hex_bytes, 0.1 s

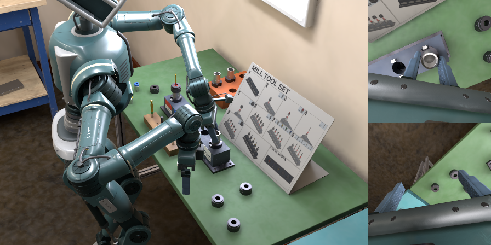R 10 985 1016, 0 100 -1, 8 1 100, 110. L 110 1078 1317, 30 95 -3, -15 1 -99, 35. Base. Camera 2014, 0 61 79, 100 0 0

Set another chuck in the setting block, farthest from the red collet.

8008008008008008000008008008008008008009F3800800800
